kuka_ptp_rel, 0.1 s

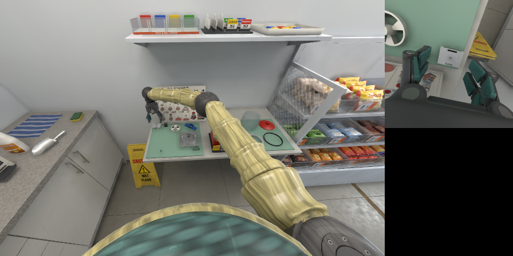R joints 89 2 71 44 103 77 -125, 964 80 95, -1 0 -100, 24 97 0, 78. Torso joints 769. Base. Head -14 44. Camera 131 -18 762, 70 -17 -70, -24 -97 0

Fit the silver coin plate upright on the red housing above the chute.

PTP_REL {A1 -0.48, A2 -0.45, A3 0.13, A4 -1.00, A5 0.04, A6 -0.10, A7 -1.10}
